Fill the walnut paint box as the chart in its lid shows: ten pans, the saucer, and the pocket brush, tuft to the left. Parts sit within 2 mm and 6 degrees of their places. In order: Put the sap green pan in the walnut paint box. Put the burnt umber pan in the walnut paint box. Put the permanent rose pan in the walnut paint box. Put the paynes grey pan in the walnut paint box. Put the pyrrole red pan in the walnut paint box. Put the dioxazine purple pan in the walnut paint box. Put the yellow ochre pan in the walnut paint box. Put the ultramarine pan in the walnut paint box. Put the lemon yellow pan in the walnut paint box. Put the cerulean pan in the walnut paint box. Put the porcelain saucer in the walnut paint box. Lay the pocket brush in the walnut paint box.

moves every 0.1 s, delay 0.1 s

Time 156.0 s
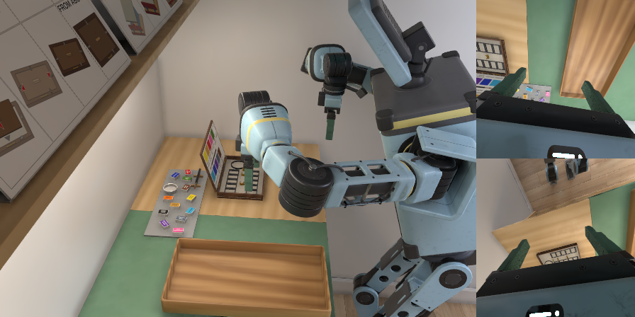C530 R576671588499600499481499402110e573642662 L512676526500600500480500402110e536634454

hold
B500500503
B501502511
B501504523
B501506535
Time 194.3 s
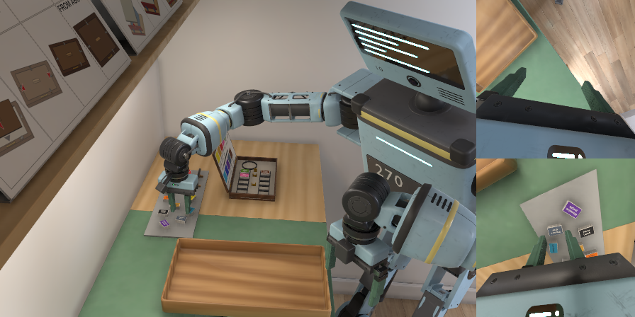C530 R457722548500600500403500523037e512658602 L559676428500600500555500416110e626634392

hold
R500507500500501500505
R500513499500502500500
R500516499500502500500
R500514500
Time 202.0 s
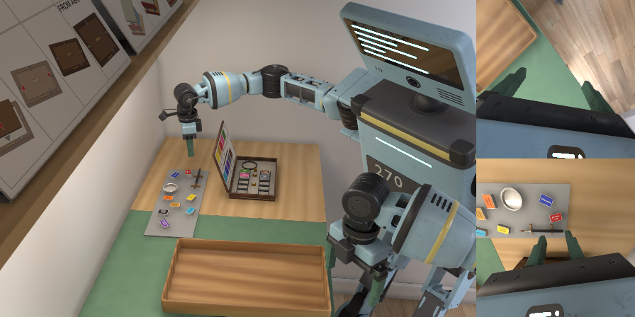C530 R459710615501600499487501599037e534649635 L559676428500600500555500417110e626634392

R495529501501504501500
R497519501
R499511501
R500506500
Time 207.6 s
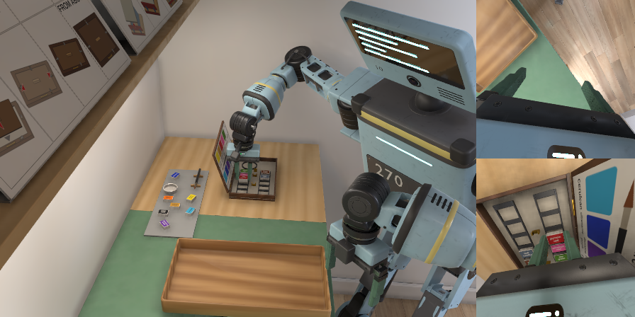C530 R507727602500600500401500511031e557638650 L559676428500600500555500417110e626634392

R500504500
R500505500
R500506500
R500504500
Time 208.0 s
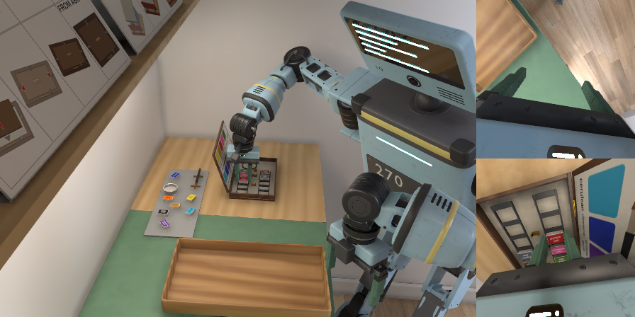C530 R507729602500600500401500511031e556639650 L559676428500600500555500417110e626634392

R500502500
hold
hold
R500503500500500500510
R500503500500500500506
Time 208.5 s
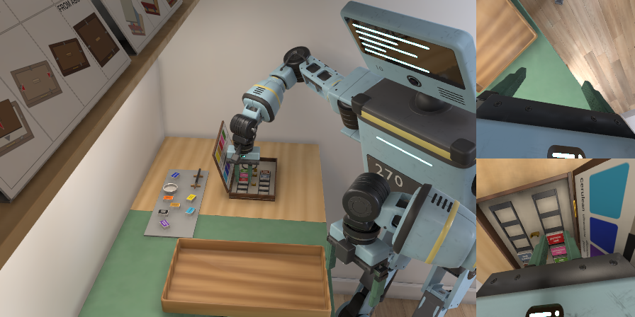C530 R507730602500600500401500511031e556639649 L559676428500600501555500417110e626634392

hold
hold
R500497500500500500497
R500492500
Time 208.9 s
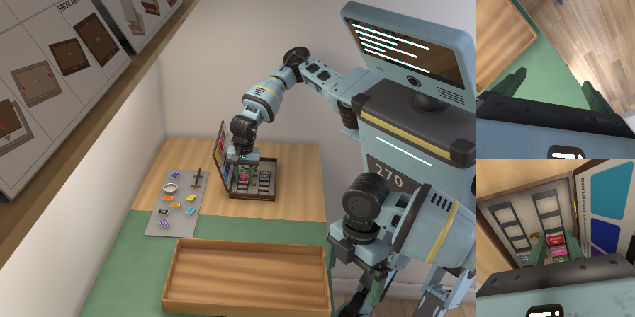C530 R507730602500600500401500511034e556639649 L559676428500600500555500417110e626634392

R500484498500501500500
R499477493500502500500
R497470485500505500500
R494465476500508500500e494506498
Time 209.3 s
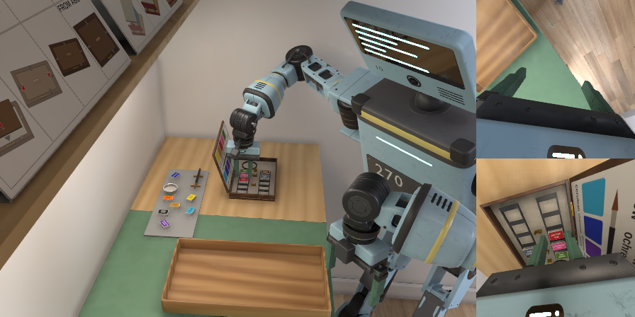C530 R507722600500600500401500513034e558638650 L559676428500600500555500417110e626634392

R492462466500511500503
R489462459500513500500
R484466454500515500500
R478472453500516500500
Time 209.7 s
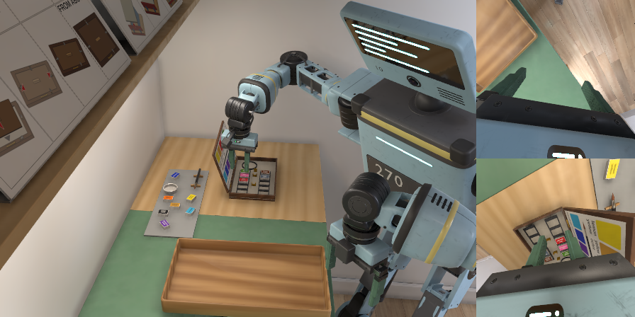C530 R503706585500600500405500530037e551641647 L559676428500600500555500417110e626634392

R469482455500516500500
R460493459500516500500
R454503463500516500500
R451510467500516501500e465512458
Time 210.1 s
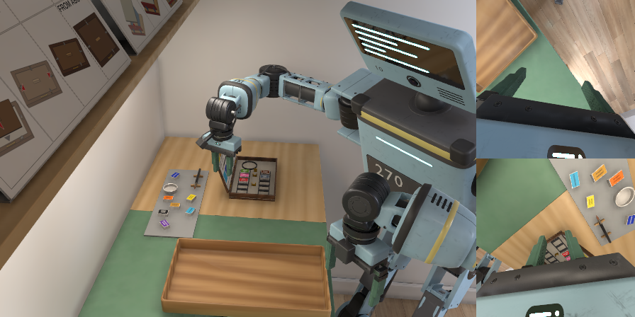C530 R488699566501600500415501552037e532648633 L559676428500600500555500417110e626634392

R450516469500515501500e469510457
R450519471500514501500
R451522473500513501500
R452525474501513502500
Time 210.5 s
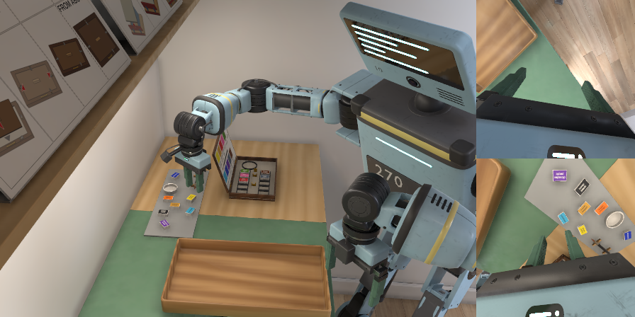C530 R466705553501600499429501570037e517653614 L559676428500600500555500417110e626634392

R457526477501512501500
R464525480500510501500
R473523486500507502500
R482521492500504502500
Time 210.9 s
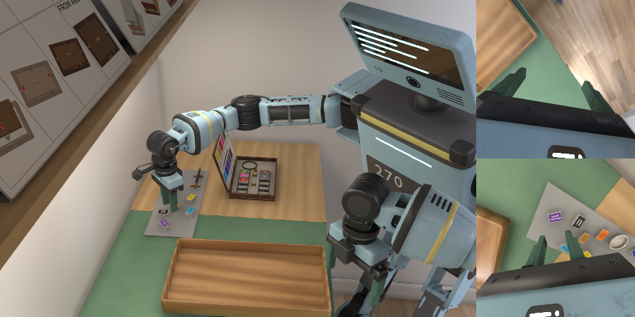C530 R449716543502600500442501581037e509658593 L559676428500600500555500417110e626634392

R490516498
R496510500
R499505501500500501500
hold
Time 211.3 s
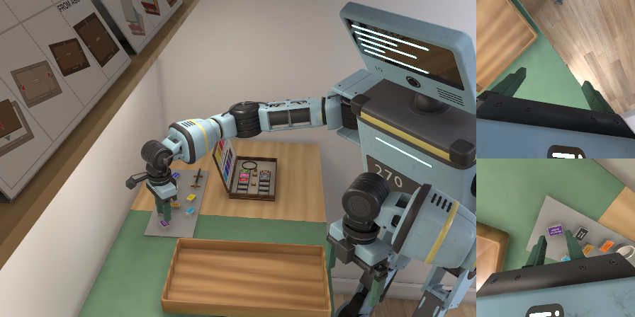C530 R445721541500600500444501583037e508661586 L559676428500600500555500416110e626634392

hold
hold
R500507500501500500505
R499514500
R500516499500500500500
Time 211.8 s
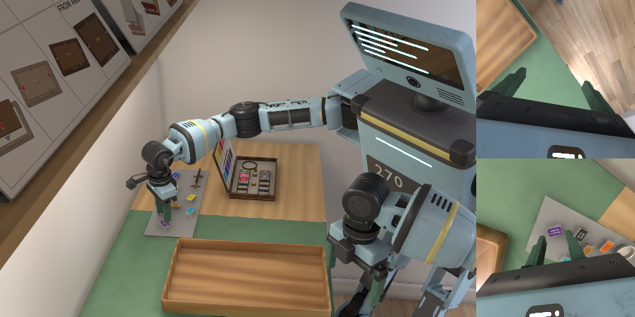C530 R445723541500600500444500583042e508661586 L559676428500600500555500417110e626634392

R500513500
R500510500
R500506500
hold
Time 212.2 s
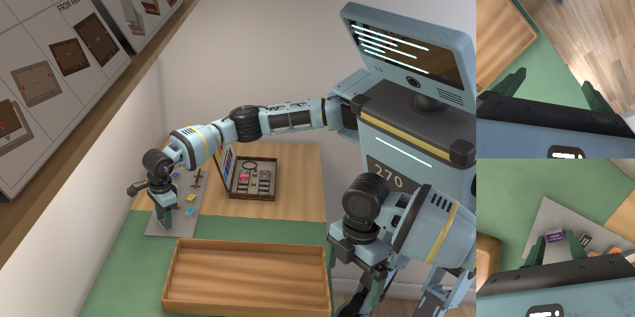C530 R445729541500600500444500583042e509664584 L559676428500600500555500417110e626634392

R500501500
hold
R500500500
R500499500500500500460
R500500500500500500460
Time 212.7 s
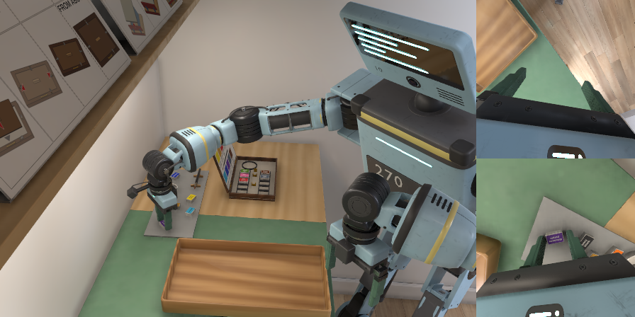C530 R445729541500600500444500583042e509664584 L559676428500600500555500417110e626634392

R500500500500500500460
hold
R500500500
R500495500
R501489500
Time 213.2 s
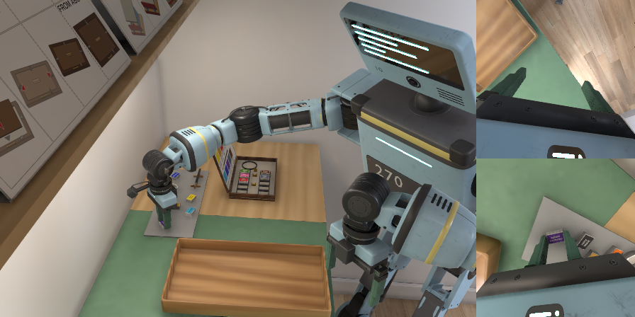C530 R445729541500600500444500583031e509664584 L559676428500600500555500417110e626634392

R505481503500499500500
R511476507500497500500
R522473513500493500500
R534473519500490499500
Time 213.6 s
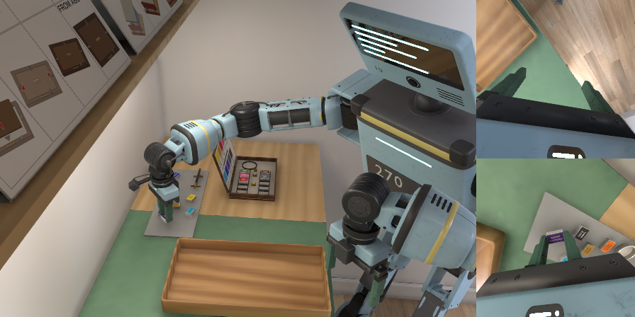C530 R447722543499600500442499581031e509661590 L559676428500600501555500417110e626634392

R543474524499488499500
R548477527499487499500
R552481529500486498500
R552484530500485498500
